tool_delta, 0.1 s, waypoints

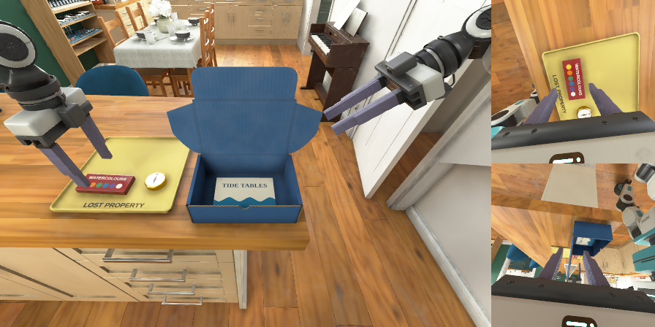R 197 251 386, -76 64 -1, -1 -3 -100, 50. L -355 345 332, 0 100 0, 7 0 100, 80. Base. Head 0 45. Camera 427, 0 71 71, 100 0 0

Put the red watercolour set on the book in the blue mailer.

R500500500500500500500 L509504504499501500500 B500500500 E498499
